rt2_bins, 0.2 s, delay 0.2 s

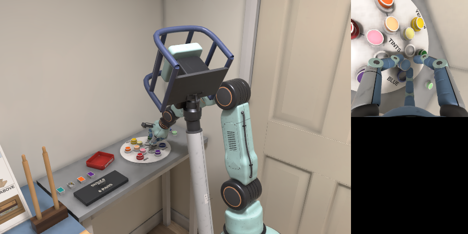R 528 107 55, 61 12 -79, 56 -77 31, 27, tips 0 -23 146, 16 9 145, -20 12 146. Base. Camera -656 670 787, 78 -46 -42, -51 -86 0

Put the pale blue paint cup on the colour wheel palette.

0 128 128 124 128 128 128 233 128 128 128 128 128 128 128 128 128 128 128 128
